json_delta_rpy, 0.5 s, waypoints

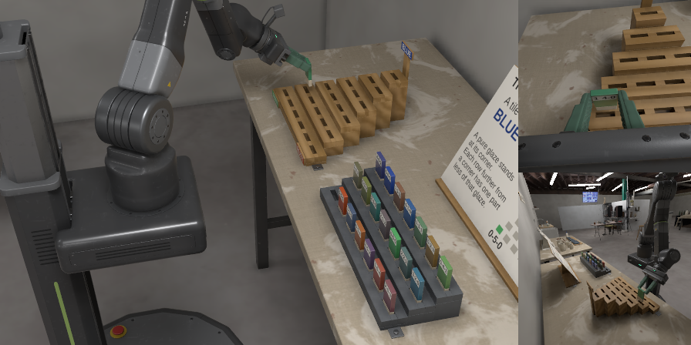R 502 380 945, 80 0 -60, 1 -100 1, 35. Base. Camera 89 -1206 1802, 14 79 -59, 98 -20 -3

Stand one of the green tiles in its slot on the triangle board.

{"arm": {"position": {"x": -0.4, "y": 3.9, "z": -10.2}, "rotation": {"roll": 0.4, "pitch": -1.6, "yaw": -0.2}, "grip": 0.23}, "base": {"forward": 0.0, "left": 0.1, "turn_left": 0.0}}
